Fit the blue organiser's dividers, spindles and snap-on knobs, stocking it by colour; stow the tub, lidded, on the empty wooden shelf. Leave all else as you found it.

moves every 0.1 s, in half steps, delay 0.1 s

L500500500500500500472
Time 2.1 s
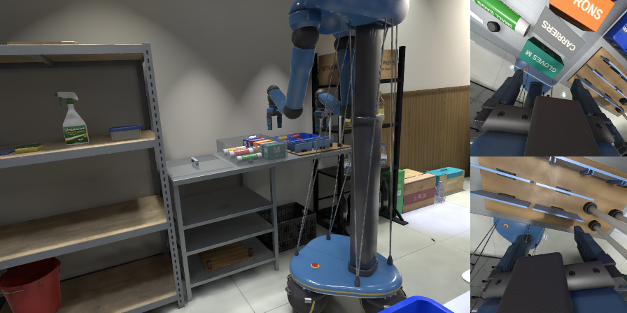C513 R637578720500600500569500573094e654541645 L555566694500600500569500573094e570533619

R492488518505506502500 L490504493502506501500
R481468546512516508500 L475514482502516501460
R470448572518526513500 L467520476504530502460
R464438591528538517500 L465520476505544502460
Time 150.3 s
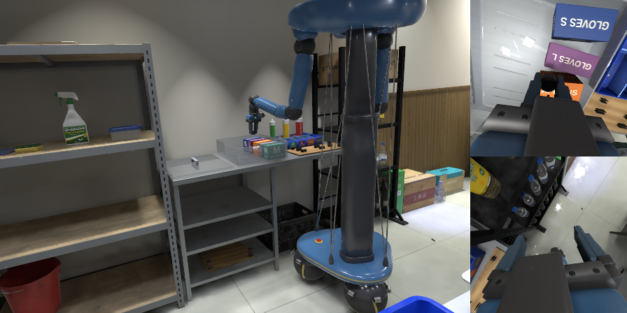C513 R747553755518591538590500457094e707541671 L524575735492599515589500545029e581540669

L561460593501512498500
L561460593503510499500
L560460590503510499500
L560460590500512500500
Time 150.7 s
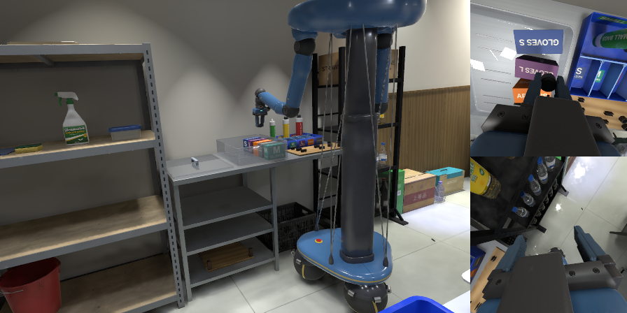C513 R747553755518591538590500457094e707541671 L537566756493598516593500537029e579537680

L560462590500512500500
L560462590501512498500
L562462591501512498500
L560462590500512500500
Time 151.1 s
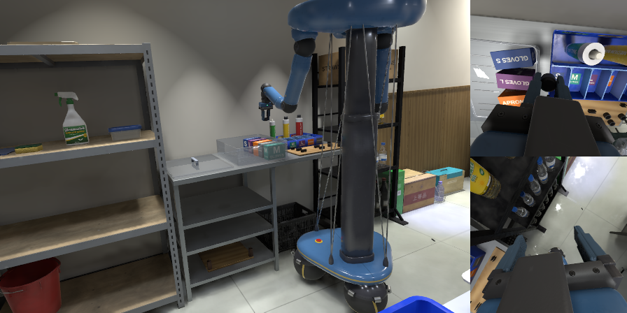C513 R747553755518591538590500457094e707541671 L550558776495599516596500528029e579531695

L557466584502510501500
L551472573503506499500
L533486550501504498500
L515500524
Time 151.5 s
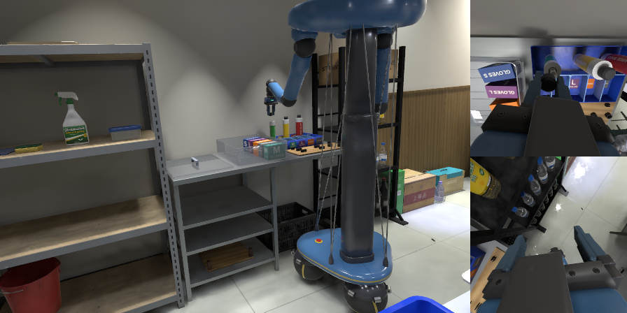C513 R747553755518591538590500457094e707541671 L562551794496598517598500522029e581522709

L505504509
L502502501502500501500
hold
hold
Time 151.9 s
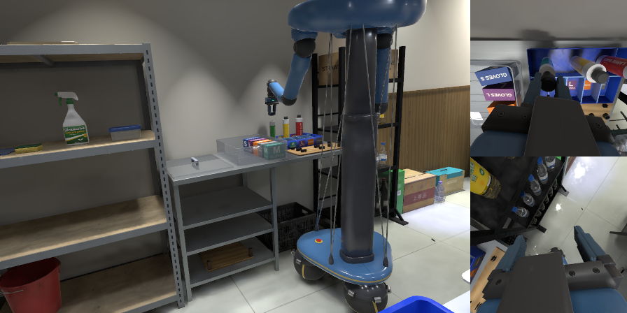C513 R747553755518591538590500457094e707541671 L564552796496598517598500522029e582520712

hold
hold
L498518495
L498534490
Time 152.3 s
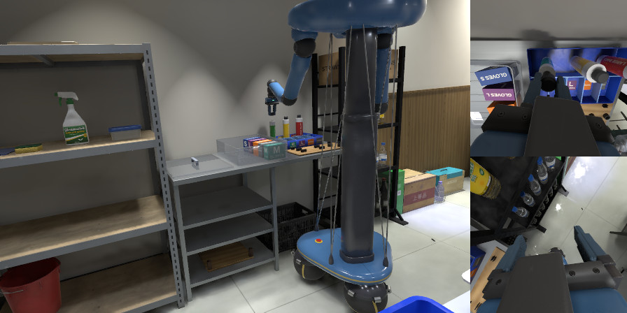C513 R747553755518591538590500457094e707541671 L564554795496598517598500522029e582521711

L499536493
L501530498
L500528500
L500526500
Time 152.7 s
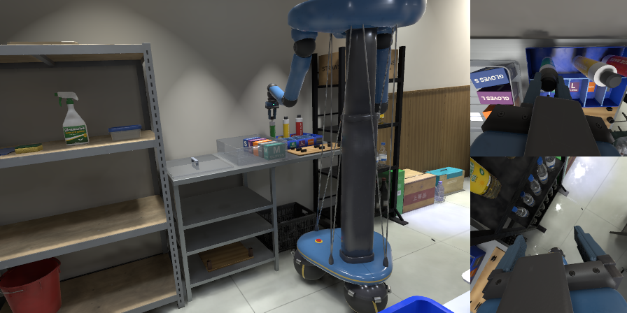C513 R747553755518591538590500457094e707541671 L563560794496598517598500522029e583523709

L500524500
L501526498
L499534497
L499542497
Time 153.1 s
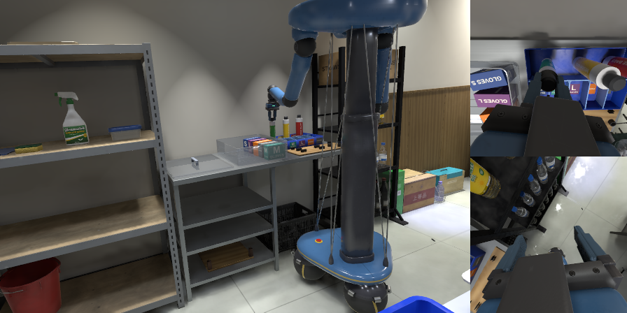C513 R748553754518591538590500457094e707541671 L564562795496598519598500522029e583523709

L498544499
L498540499
L499520497
L497502497
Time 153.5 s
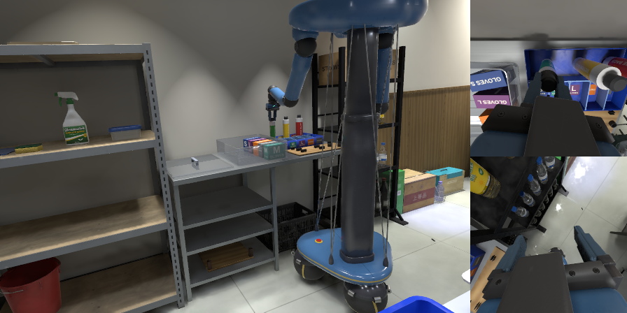C513 R748553754518591538590500457094e707541671 L564563795496598519598500522029e583523708

L498498499
hold
L502496496
hold
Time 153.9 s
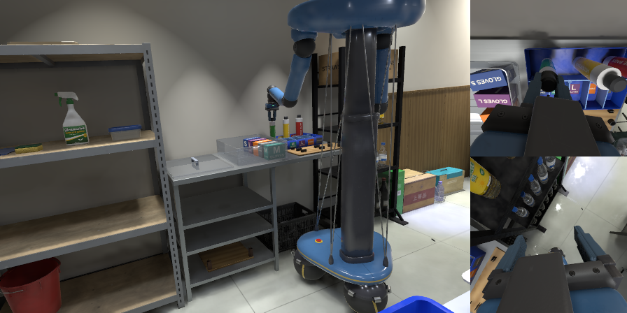C513 R747553755518591538590500457094e707542671 L563563795497598517598500522029e583523708

hold
hold
hold
hold
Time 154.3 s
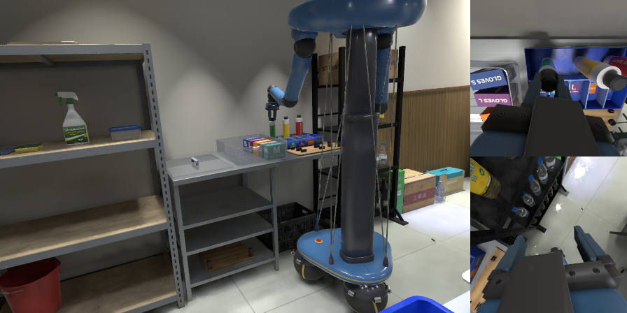C513 R747553755518591538590500457094e707541671 L564563795496598518598500522029e583523708

L499498497498500499500
L499498497498500499513
hold
hold
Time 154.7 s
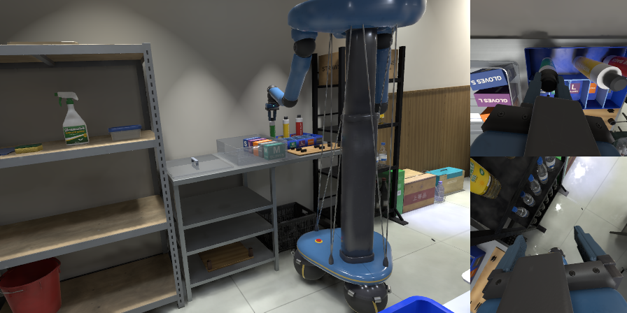C513 R747553755518591538590500457094e707541671 L563563795497598517598500522029e583523708

hold
hold
hold
hold
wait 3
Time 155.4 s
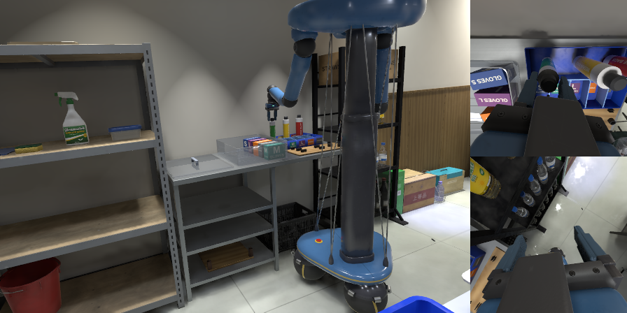C513 R747553755518591538590500457094e707541671 L563562794497598517598500522042e583523709

L500496500
L502474496
L503446493
L503434493
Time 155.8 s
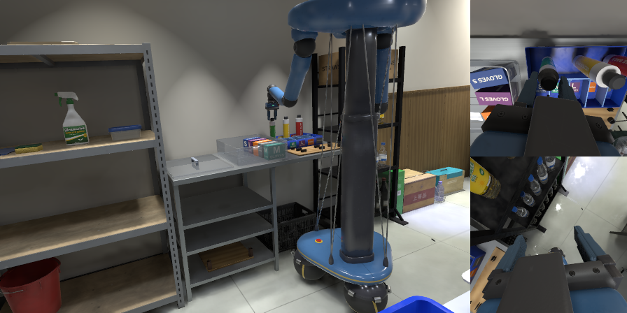C513 R747553755518591538590500457094e707541671 L563560794497599517598500522042e583523709

L502436496
L500460500
L499486502
hold
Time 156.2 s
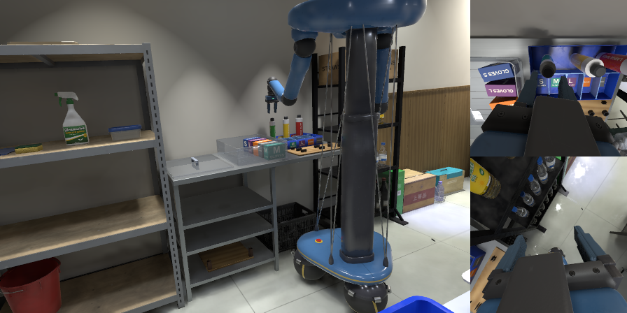C513 R747553755518591538590500457094e707541671 L564548793496598517598500522042e582521711

L498500499
hold
B498505508
B497514523
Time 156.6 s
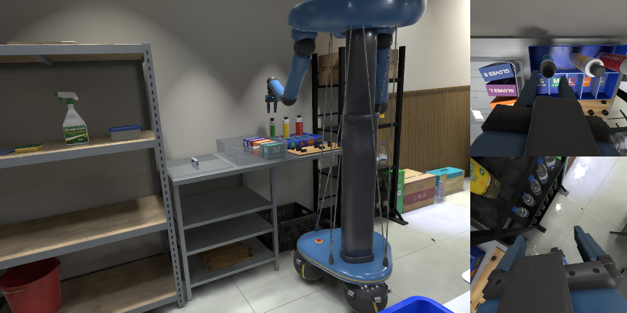C513 R747553755518591538590500457094e707541671 L564548793497599517598500522042e582520712

B495524540
B494531553
B492536562
B491539565
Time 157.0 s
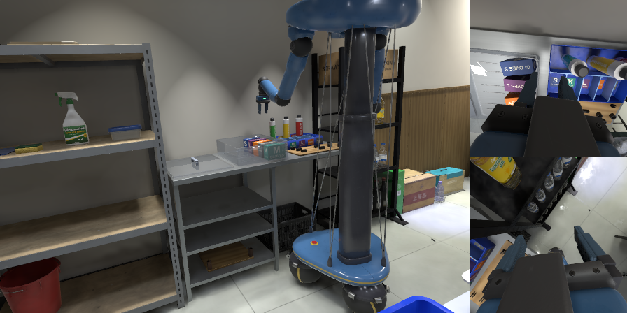C513 R726554762513591540594501467094e694541674 L540547781494599516595501532042e566520701

B491537562
B493531554
B495523542
B497515527
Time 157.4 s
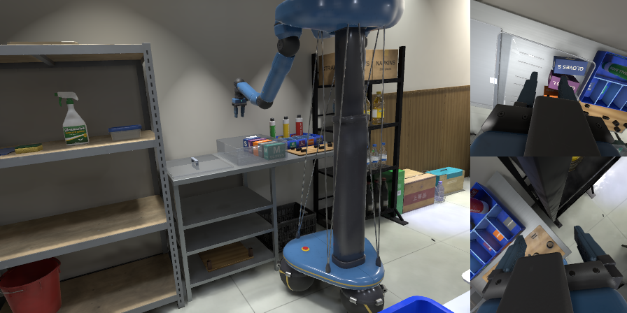C513 R684552768507591542599499485094e671541677 L497548751492599515587499549042e539521679

B499506512
B501506512
B503515525
B505526543
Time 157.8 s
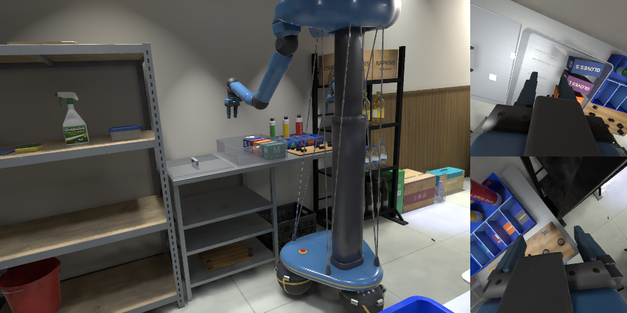C513 R672553769504591542600500491094e664541677 L487547741491599515584500554042e532521671

B505534555
B505540563
B505541564
B505537560
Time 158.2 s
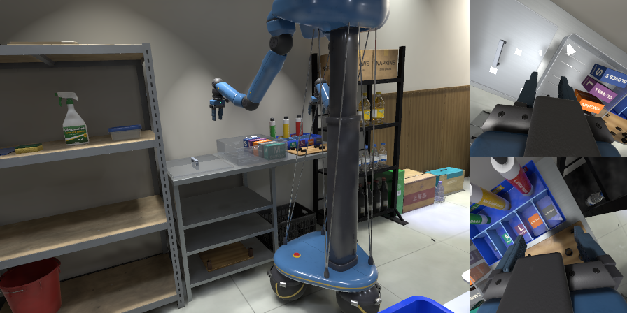C513 R636553772497591542600500507094e642541679 L457548715489599512574500567042e514521652

B504530550
B502521537
B501510520
hold
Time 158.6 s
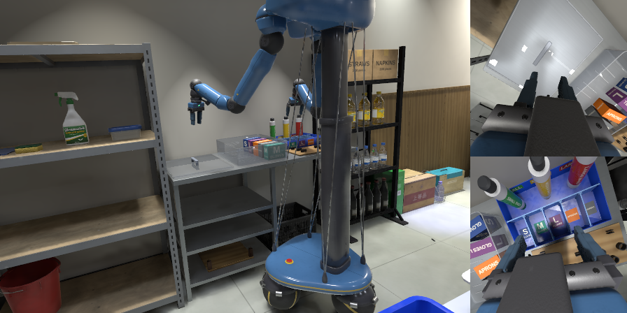C513 R599553766491591541597499522094e620541676 L431548682487599511563499578042e497521630

hold
hold
hold
hold
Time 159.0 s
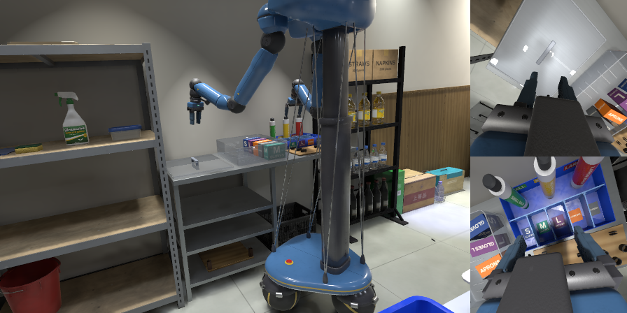C513 R598553767490591541597500523094e619541676 L432547681487599511562500578042e497521629

hold
L499500497
hold
hold
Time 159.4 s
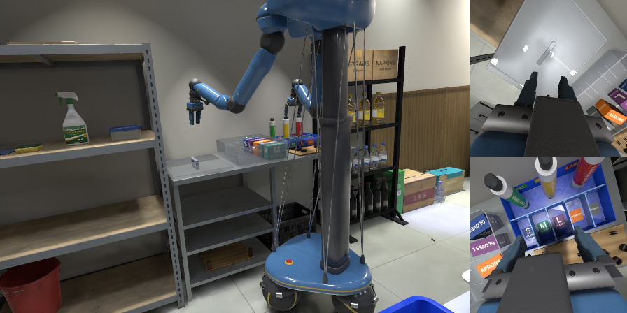C513 R597553767490591541597500523094e619541676 L431548680487599511562500578042e497521629

R474512495500490500491
R445524486498478499483
R430528480499464497500
R427528476499450497477
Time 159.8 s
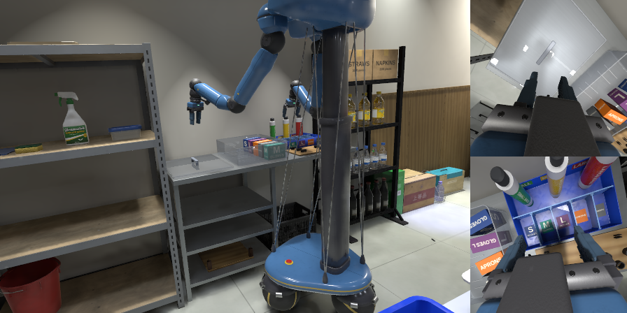C513 R592556766487591540595500531092e619541675 L431547681487599511562500578042e497521629

R427530476499444497500
R428530479499442497500
R427532478498442499500
R427532478496442498500
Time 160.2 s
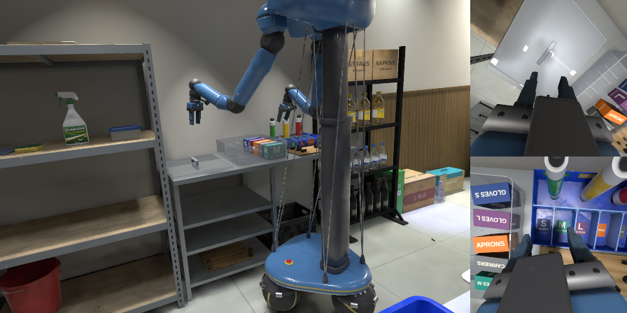C513 R576562760475592531575498566069e618542675 L431548681487599511562500578042e497521629

R425530476499442497500
R425530476499442497500
R428530475499442497500
R429530477498442499500
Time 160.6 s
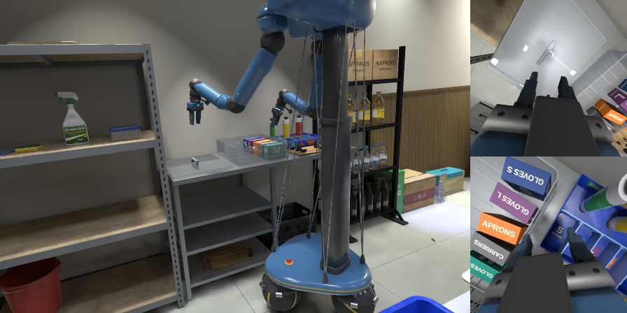C513 R559570755466593516539498592069e615541679 L431548681487599511562500578042e497521629

R432530476496442498500
R432530476497442497500
R432530476499444497500
R434528477499448497500
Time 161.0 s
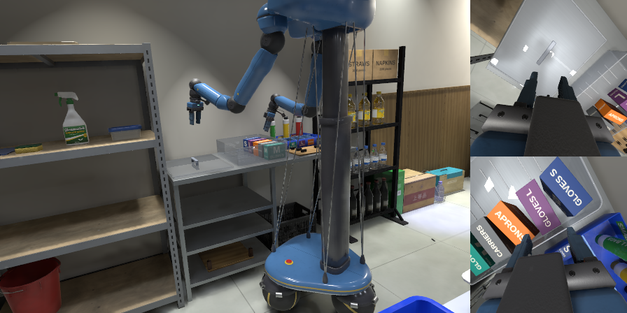C513 R544577750465594499495499600069e608539686 L431548681487599511562500578042e497521629

R439524479498460499500
R448522484500474500500
R471514491
R492502499500498500500
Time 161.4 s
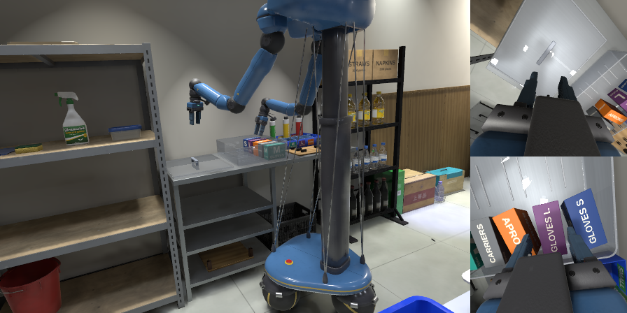C513 R530583745468594488464500593069e600536692 L431548681487599511562500578042e497521629

hold
R503498499
R501500498
hold
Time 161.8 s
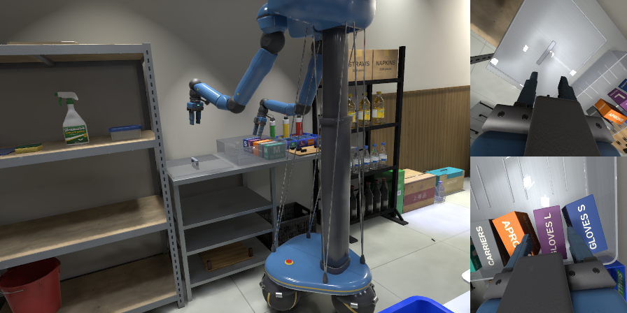C513 R529583745468594487463500593069e599535692 L431548681487599511562500578042e497521629

hold
hold
hold
R500518500
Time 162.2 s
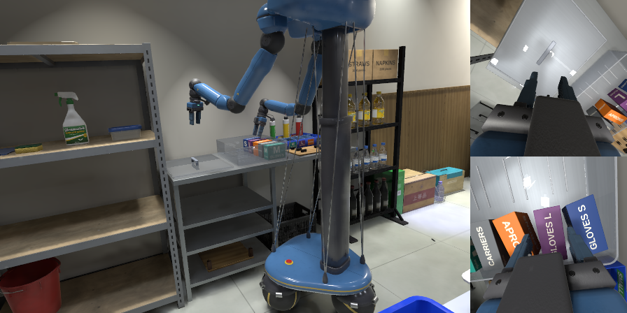C513 R529583745468594487463500593069e599535692 L431548681487599511562500578042e497521629

R500538500500498500500
R502538501
R501530503
R500524500
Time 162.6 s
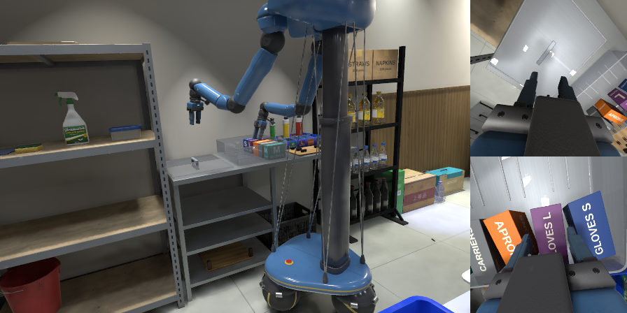C513 R529590745469594487463501593069e599535692 L431548681487599511562500578042e497521629

R500520500
hold
R500502500
hold
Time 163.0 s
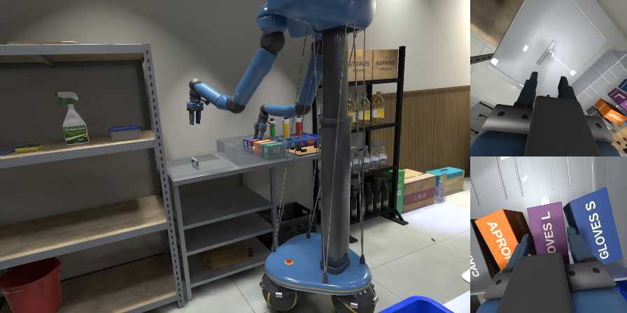C513 R529594745469594487463500593069e599535692 L431548681487599511562500578042e497521629

R500500500500500500485
hold
hold
hold
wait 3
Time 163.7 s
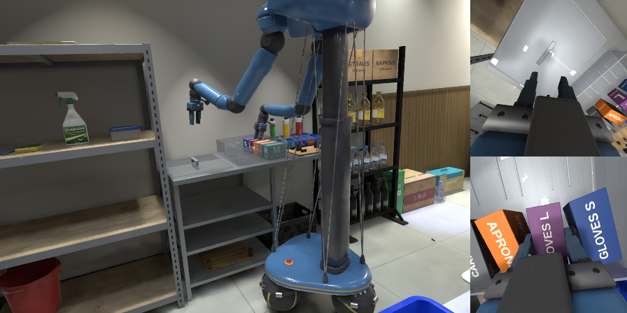C513 R529594745469594487463500593057e599535692 L431548681487599511562500578042e497521629

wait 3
R501476498
R501454498
R500442500
R500440500
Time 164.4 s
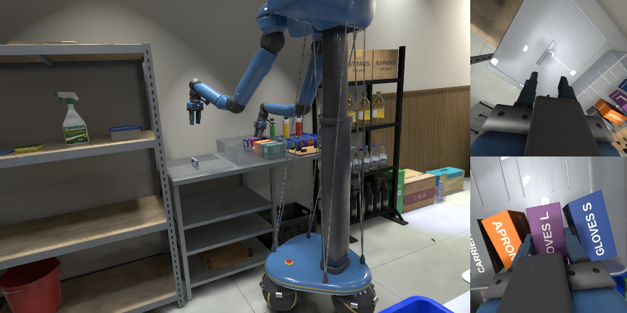C513 R529589745469594487463500593056e599536692 L431548681487599511562500578042e497521629

R500438500
R500440500
R500442500
R500440500
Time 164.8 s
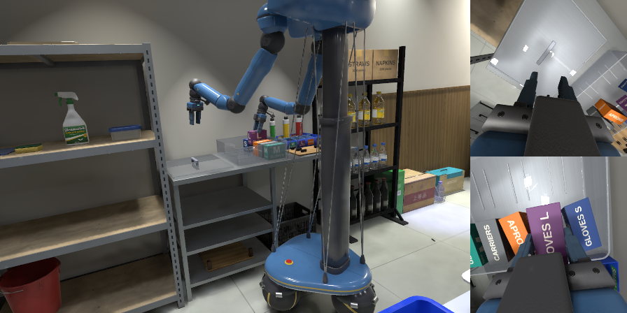C513 R529576745469594487463500593056e599535693 L431548681487599511562500578042e497521629

R496438500501504503500
R496438500503512503500
R513454506503524503500
R537474516503536503500
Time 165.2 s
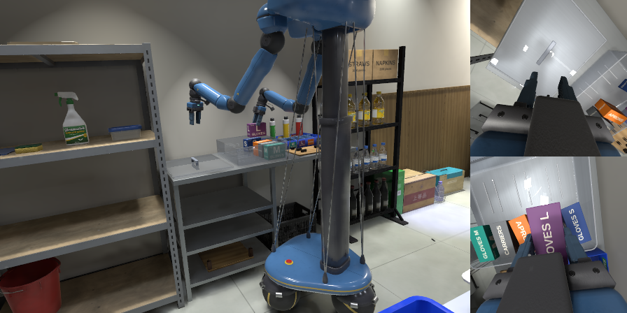C513 R528562745467594490467499594056e597534694 L431548681487599511562500578042e497521629

R566492529504548506500
R590502540503558508500
R604508546504560506500
R610510549503560503500
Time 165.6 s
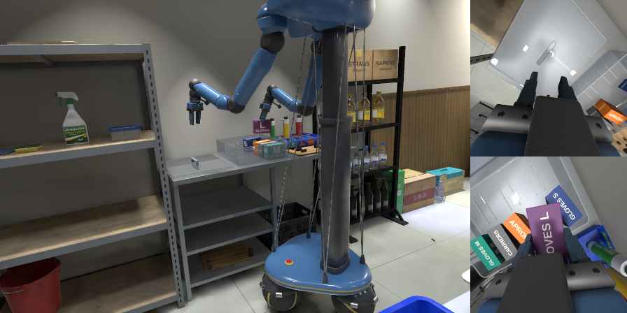C513 R544560753462592507508496600056e609539687 L431548681487599511562500578042e497521629

R610512547501558503500
R611514545499558502500
R611514545496556500500
R614516544495556498500
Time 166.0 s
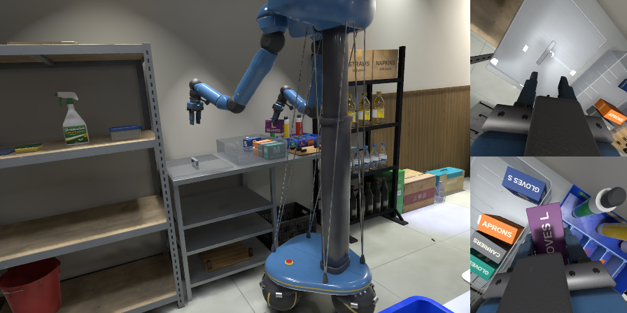C513 R566562762465591522545496589056e615540682 L431548681487599511562500578042e497521629

R614516544495558498500
R615518542493560497500
R607524539492554499500
R592530534494546499500
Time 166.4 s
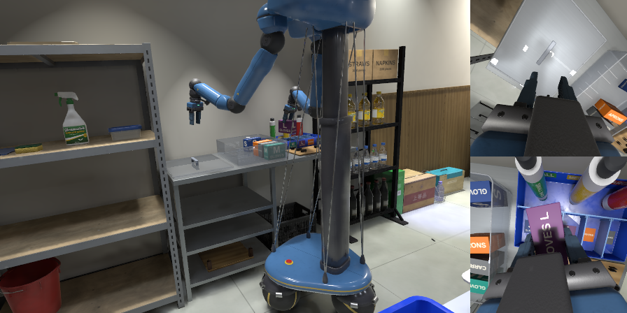C513 R594567773480593530582499557056e619541682 L431548681487599511562500578042e497521629

R560538522496530498500
R528540510499514497500
R509526504
R502508501
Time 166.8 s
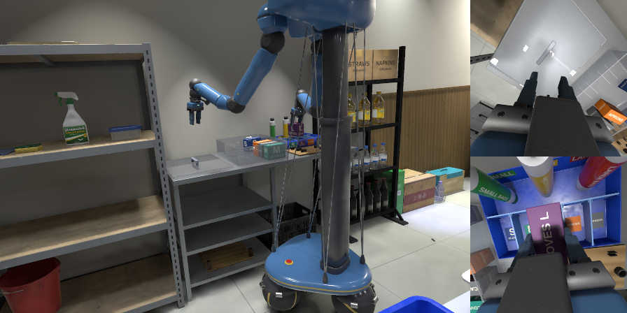C513 R605574777486594531592500540056e620541682 L431548681487599511562500578042e497521629

hold
hold
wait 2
R500498500
hold
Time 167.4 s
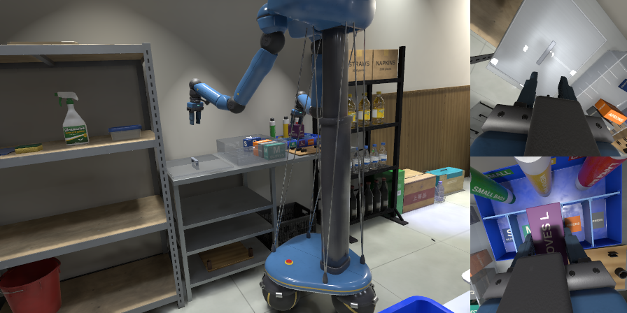C513 R605575777486594531592500540056e620541682 L431548681487599511562500578042e497521629

hold
R499522502
R498550504500502500500
R499568502
R500572500
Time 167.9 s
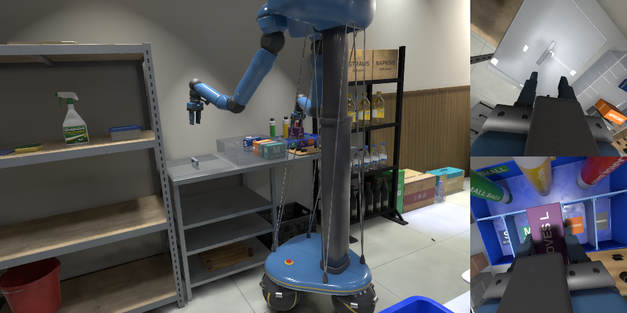C513 R605583778487594531592500539056e620541681 L431548681487599511562500578042e497521629

R501556498
R501532498500500500512
R500512500
R500502500
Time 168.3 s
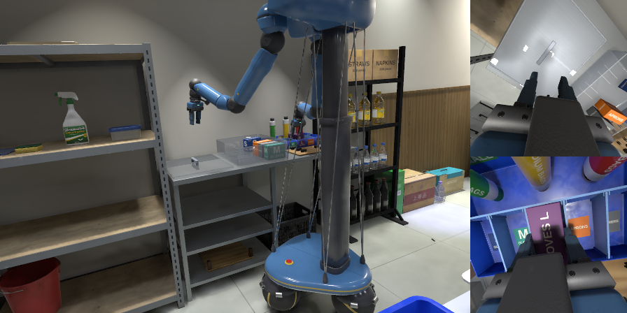C513 R605594778487594531592500539058e620541680 L431548681487599511562500578042e497521629

hold
hold
hold
R500478500
R499458497
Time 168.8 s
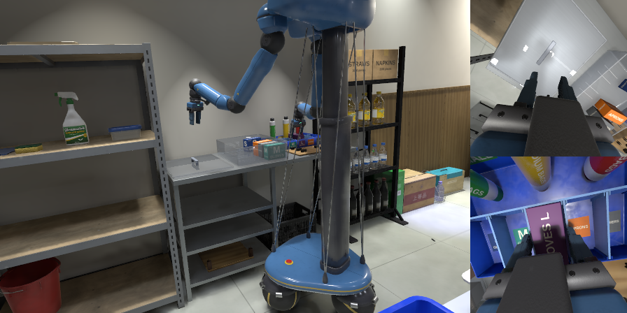C513 R605593778487594531592500539068e620541680 L431548681487599511562500578042e497521629

R490464483500496500500
R479480464498488499497
R461486439497472497500
R446486415498456495500
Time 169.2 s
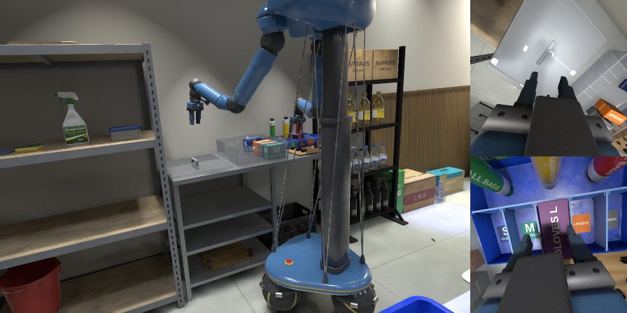C513 R601586773485594530589499546068e620541678 L431548681487599511562500578042e497521629

R439486401498446495500
R438484398496444494500
R437484400496444494500
R437484400496444494500
